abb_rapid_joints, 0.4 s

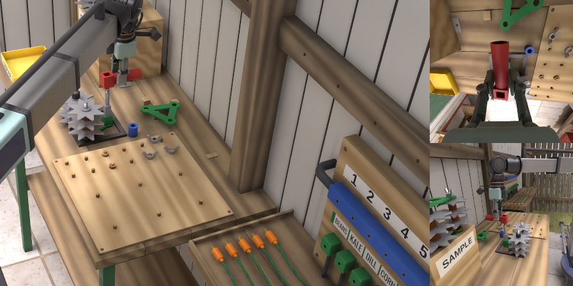R joints 48 93 180 180 6 -88 41, 634 -603 127, 14 0 -99, -99 -2 -14, 27. Torso joints 665. Base. Camera -866 -1 1184, 67 -41 -62, -46 -88 10
MoveAbsJ [47.5,93.3,179.6,180.0,5.9,-88.1,41.4], vmax, fine, tool0;
g_MoveTo 26.6;
Set_torso [665.1];
Set_base [0.0,0.0,0.0];

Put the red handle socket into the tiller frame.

MoveAbsJ [48.4,91.3,176.1,176.5,8.7,-84.7,40.2], vmax, fine, tool0;
g_MoveTo 13.9;
Set_base [-0.3,0.0,0.0];
